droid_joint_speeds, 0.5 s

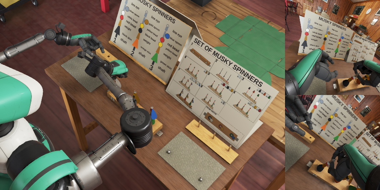R joints 94 7 -98 87 -131 73 -95, 524 116 142, 8 3 -100, 99 8 8, 1, tips 18 35 106, 19 57 108, 6 45 64, -10 42 57, -22 42 52. L joints 17 60 -12 99 101 -41 27, 541 257 178, 12 -86 -50, -99 -13 0, 14, tips 15 -27 124, 15 -68 126, 6 -43 74, -10 -40 66, -21 -39 60. Torso joints 311. Base. Camera -10 -590 1181, 42 43 -80, 72 -69 1

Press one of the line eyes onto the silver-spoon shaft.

[-0.01, 0.00, -0.01, -0.01, -0.01, -0.01, 0.00, 1.00, 0.000, 0.002, 0.000, 0.002, -0.002, 0.000, 0.000, 0.000, 0.000, 0.000, 0.001, -0.002, 0.001, 0.000, -0.002, 0.01, 0.00, -0.01, -0.01, 0.00, 0.00, 0.00, 0.85, 0.000, 0.000, 0.000, 0.000, 0.000, 0.000, 0.000, 0.000, 0.000, 0.000, 0.000, 0.000, 0.000, 0.000, 0.000, -0.001, 0.000, 0.000, 0.000]
